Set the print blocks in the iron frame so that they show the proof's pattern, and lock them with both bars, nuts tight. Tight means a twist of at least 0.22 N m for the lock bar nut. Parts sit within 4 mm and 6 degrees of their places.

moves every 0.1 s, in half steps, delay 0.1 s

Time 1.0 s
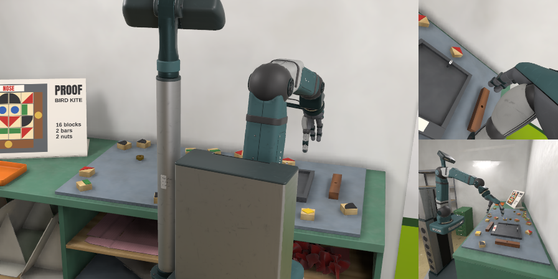C519 R580653686500600500540500591096t515488623i521606624m504606625e536581579

hold
B500500498
B500500491
B500500482
B500500472
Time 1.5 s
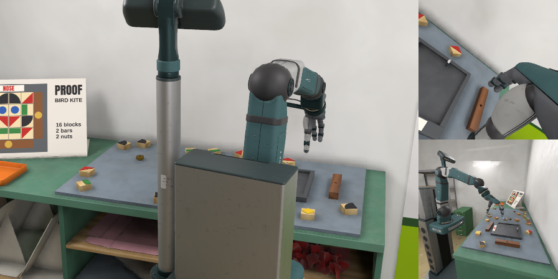C519 R582653685500600500542500591096t515488623i521606624m504606625e537581579

R502500499 B500500463
B500500454
R502500499 B500500447
B500500440
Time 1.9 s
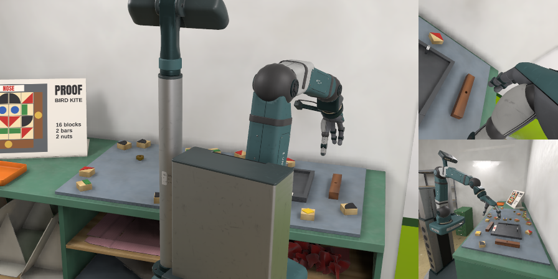C519 R596653678500600500552500586096t515488623i521606624m504606625e539581578

B500500434
R502500499 B500500429
B500500423
B500500419
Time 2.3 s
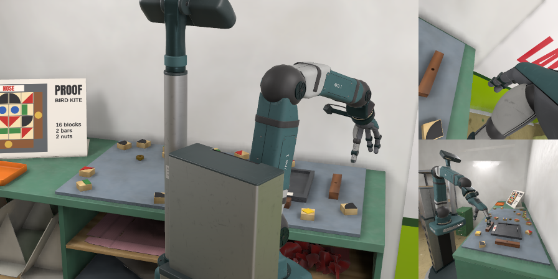C519 R619653662500600500567500574096t515488623i521606624m504606625e543581575

B500500416
B500500415
B500500413
B500500414
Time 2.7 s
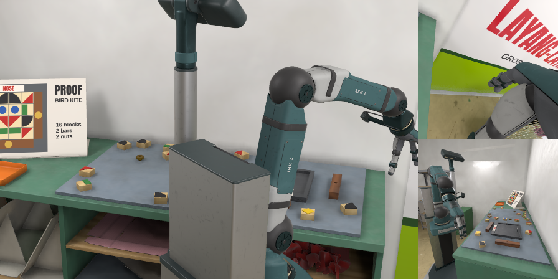C519 R642653636500600499583500556096t515488623i521606624m504606625e547581571

B500500415
B500500418
B500500421
B500500425
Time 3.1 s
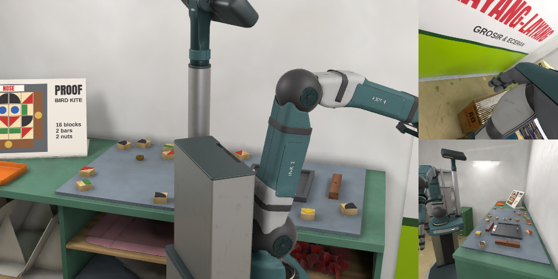C519 R658653606500600499594500534096t515488623i521606624m504606625e550581565

B500500430
B500500436
B500500444
R500500500 B500500452
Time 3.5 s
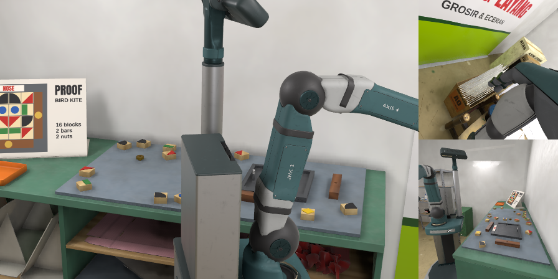C519 R665653579500600499599500515096t515488623i521606624m504606625e551581560

B500500460
B500500468
R500500500 B500500477
B500500486
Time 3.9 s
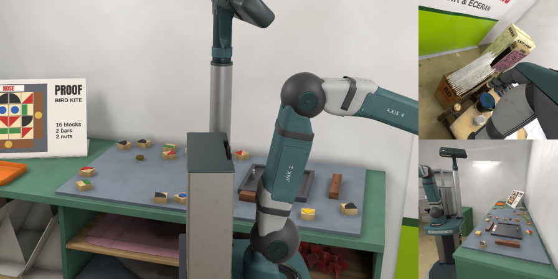C519 R667653564500600500600500504096t515488623i521606624m504606625e552581557

R499500503 B499500494
B495500499
B487500501
B478500501
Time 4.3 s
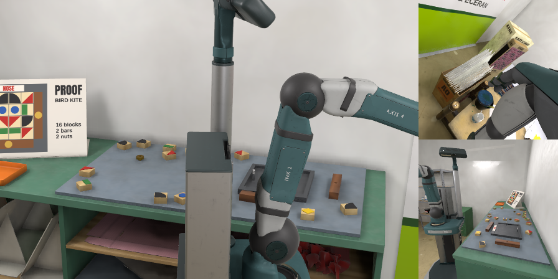C519 R666653562500600500600500502096t515488623i521606624m504606625e551581556

B469500501
B461500500
B454500500
B447500500
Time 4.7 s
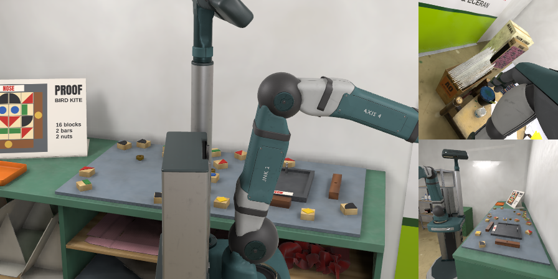C519 R652653562500600500600500502096t515488623i521606624m504606625e539581556

B440500501
B436500501
B432500501
B429500500
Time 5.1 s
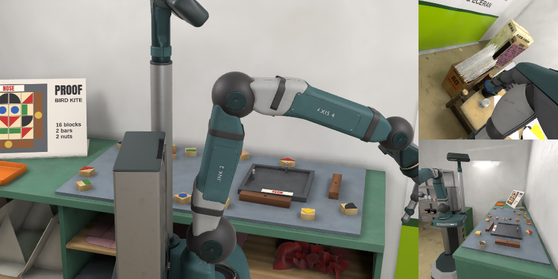C519 R627653561500600500600500502096t515488623i521606624m504606625e515581555

B427500500
B426500500
B425500500
B426500500
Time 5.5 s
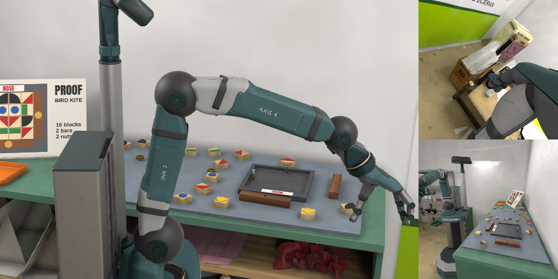C519 R597653560500600500600500502096t515488623i521606624m504606625e485581554

B429500501
B432500501
B437500500
B442500500
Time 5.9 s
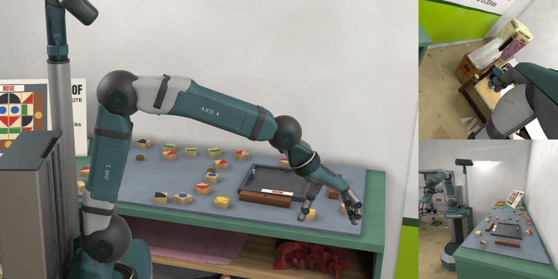C519 R567653560500600500600500503096t515488623i521606624m504606625e456581554

B447500500
B454500500
B462500500
B470500500
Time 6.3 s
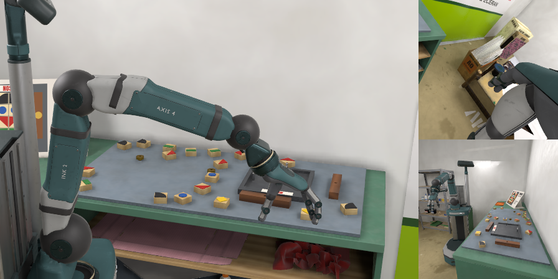C519 R546653559500600500600500503096t515488623i521606624m504606625e433581553

B478500500
B487500500
B495500502
B502500507
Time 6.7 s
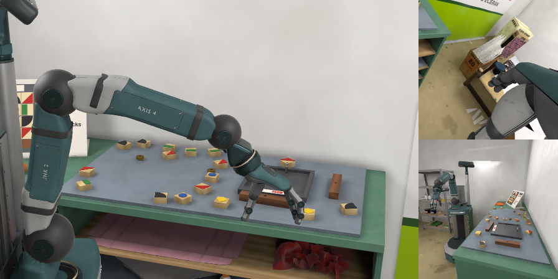C519 R538653559500600500600500503096t515488623i521606624m504606625e423581553

B508500515
B513500526
B518500536
R501500502 B523501545
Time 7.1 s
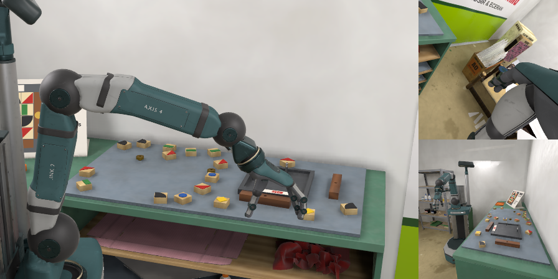C519 R541653567500600500600500508096t515488623i521606624m504606625e426581554

B527501554
B530501561
B533502568
R498500501 B537502575
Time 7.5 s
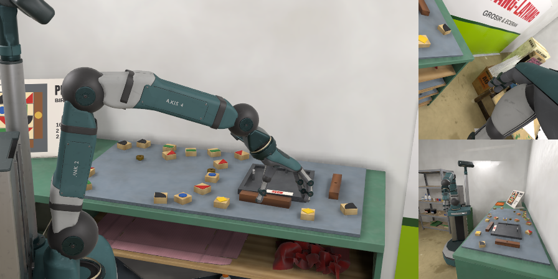C519 R549653590500600500597500523096t515488623i521606624m504606625e436581559

R499500503 B539503578
B541503581
B541503584
B542503584
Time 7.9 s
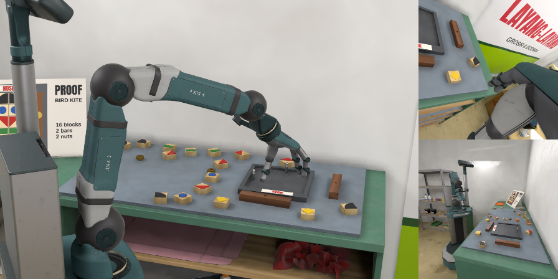C519 R552653626500600500589500545096t515488623i521606624m504606625e449581570

B542503585
B542503584
B540503582
B538503578
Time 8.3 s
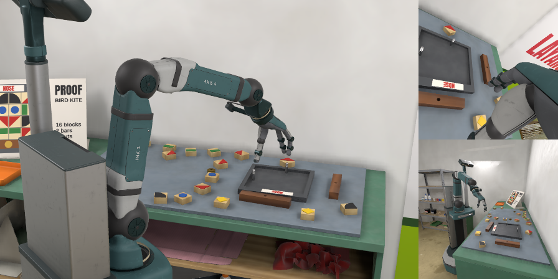C519 R547653664500600500576500565096t515488623i521606624m504606625e460581584

B536503572
B533503565
B529502557
B525502548
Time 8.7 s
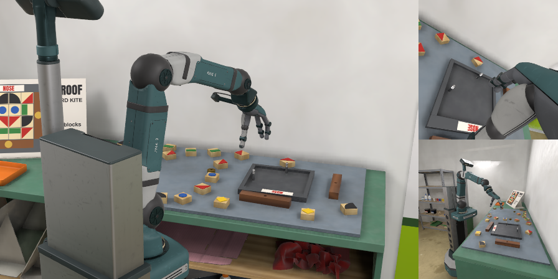C519 R535653694500600500561500580096t515488623i521606624m504606625e467581599

B521501541
R500500500 B516501532
B512501523
R501500497 B507501514
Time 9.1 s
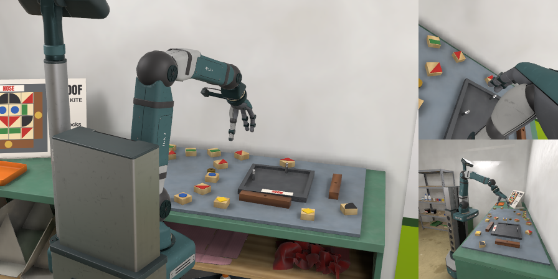C519 R526653709500600500551500586096t515488623i521606624m504606625e470581608

R502500499
hold
hold
hold
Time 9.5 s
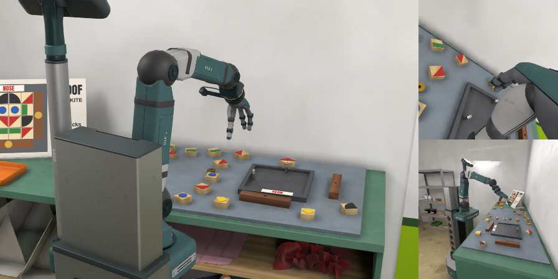C519 R525653711500600500550500586096t515488623i521606624m504606625e470581610

B500500500
Ri499500500m500495500
Ri497500500m500471496
Ri495500500m501446477
Ri495500500m502447460
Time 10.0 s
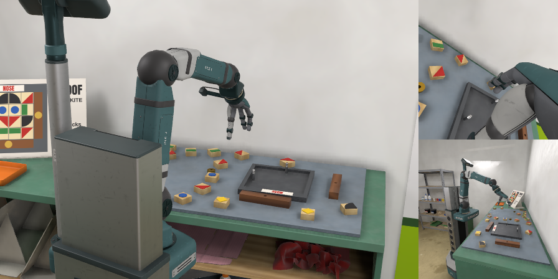C519 R525653711500600500550500586096t515488623i520606624m504597625e470581610

Rm502468455
Rm501489471
Rm500499489
Rm500500496
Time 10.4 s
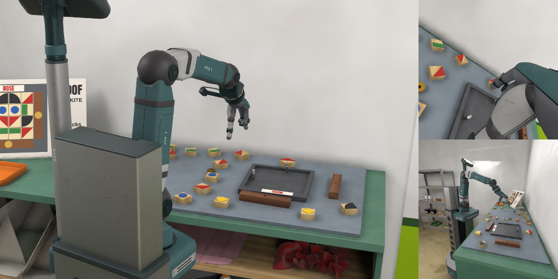C519 R525653711500600500550500586072t515488623i515605624m506544578e470581610

Rm500500498
R482504502501494497500t500510502i500484502
R446512507499478491500t500512502i500483502
R409518511499464487500t500513501i500485501
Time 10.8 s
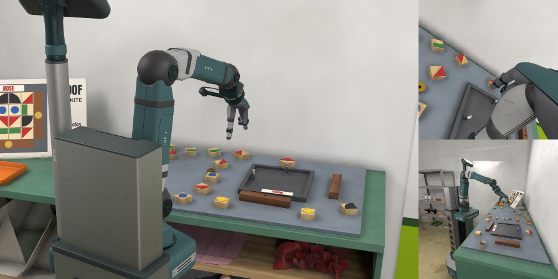C519 R524654711501600500549500587068t515490624i515602625m506544574e470581609

R383524513501454483500t500510500i500490500
R370528514502448480500t500509500i500497500
R361528515502444480500t500510500i500496500
R356528518504442479500t500500499i500499500
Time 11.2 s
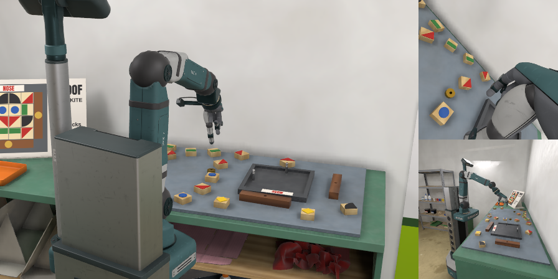C519 R504658713513599502520495598044t515505625i515585626m506544574e466581604

R356530518505442481500t500509500i501487499m500500498
R357530515506444480500t500502500i500498500m500499500
R354530514507444481500t500504500m500500501
R353530513509444480500m500500501
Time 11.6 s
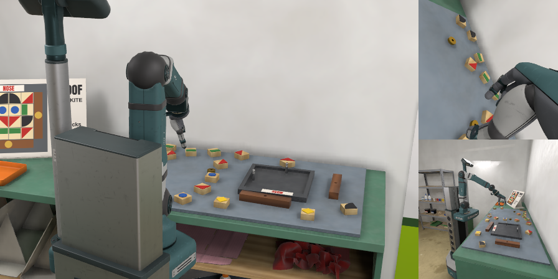C519 R477664717525596513478493597033t515512625i516577625m506544573e465580602

R355532512509444480500
R356532511512444481500
R355532512515446482500
R354532510515448482500
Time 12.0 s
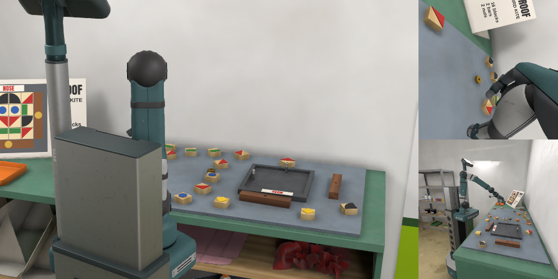C519 R450670720531590530442493581035t515513625i515581626m506544574e464581606

R355532509515450482500
R360530508516452483500
R363530509517454485500
R370530507517458485500
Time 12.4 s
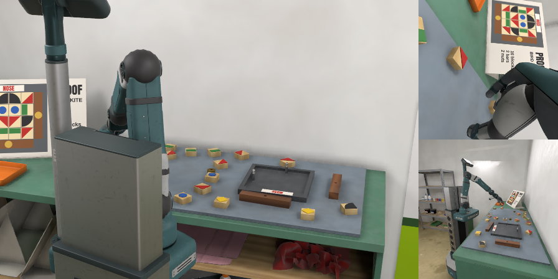C519 R422676723529582550416496555035t515513625i515582626m506544574e459582616

R387526506516464488500
R415518503512474493500
R453510500507486496500
R480502498
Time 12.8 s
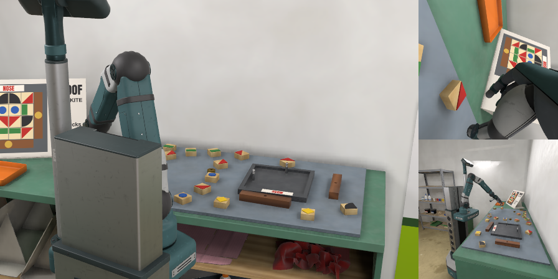C519 R400681726522574564405500532035t515513625i515582626m506544574e451585625

hold
hold
hold
R501530502
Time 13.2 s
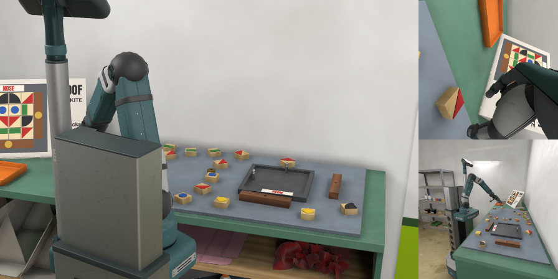C519 R398682726521573566405500530035t515513625i515582626m506544574e450586626

R501560502
R501572502
R501562502501502502500
R500536500
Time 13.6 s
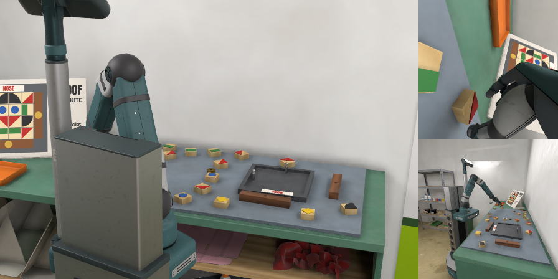C519 R398691726521573565405500530035t515513625i515582626m506544574e447588631

R500514500
hold
hold
Rt500506500i500494500
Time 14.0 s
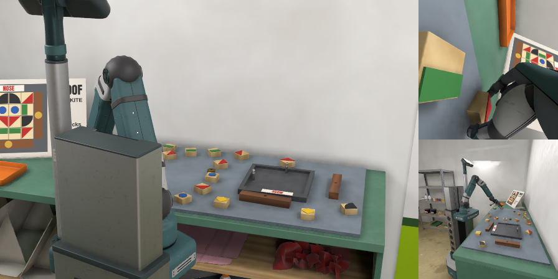C519 R398696726521573565405499531035t515513625i515582626m506544574e445590634

Rt500512500i500488500
Rt500512500i500488500
Rt500502499i500497499
Rt500504499i500495499m500500497
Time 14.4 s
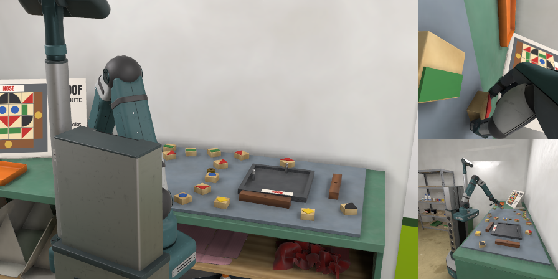C519 R398696726521573565405499531023t515520624i515573626m506544574e445590634

hold
R500500500498502501500t500506499m500500497
R499498503486508504500i500495499m500500497
R500498504475518508500m500500497
R500496507466526514500i501494499m500500497
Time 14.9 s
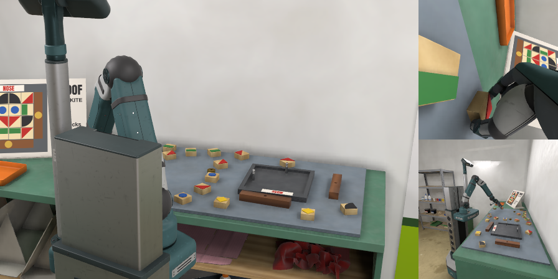C519 R398696726522577560406500534022t515521624i515572625m506544570e445590634

R500498504467528515500m500500497
R499498503478520511500
hold
hold
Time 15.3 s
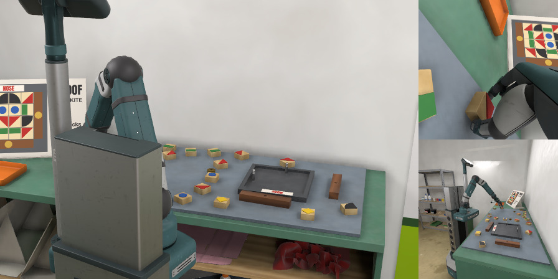C519 R398696726522588541413500549022t515521624i515572625m506544567e445590635

hold
R511468498500502500500t501509499i501491499
R527438495500504500500t501511498i501489498m500501498
R559420490500510500500
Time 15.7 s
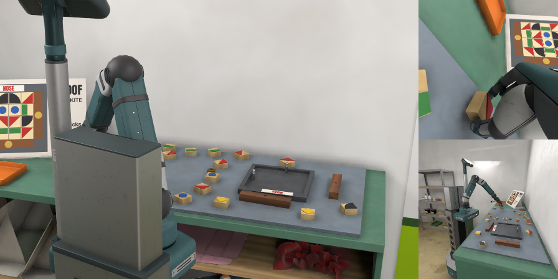C519 R399692726523588541413499550021t515522624i515572626m506544566e446589634

R590428487500516500500m500501498
R617454485500522500500m500500498
R634482481499524498500
R640498480499528498500
